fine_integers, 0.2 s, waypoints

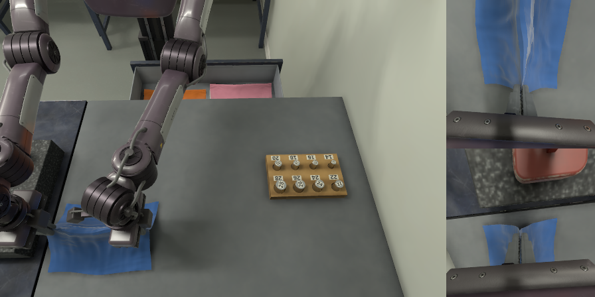R 693 -125 972, -1 0 -100, -100 -5 0, 2. L 680 91 969, 0 0 -100, -100 -5 0, 2. Base. Camera 819 290 1626, -49 -2 -87, -5 100 1
69283,-12524,97168,22714,-21692,-97,241,67982,9101,96901,-22713,21676,57,238,0,0,0

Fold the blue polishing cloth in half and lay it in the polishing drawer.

69315,-12524,99061,22704,-21693,-114,41,68069,9142,98741,-22717,21677,56,49,5,0,0
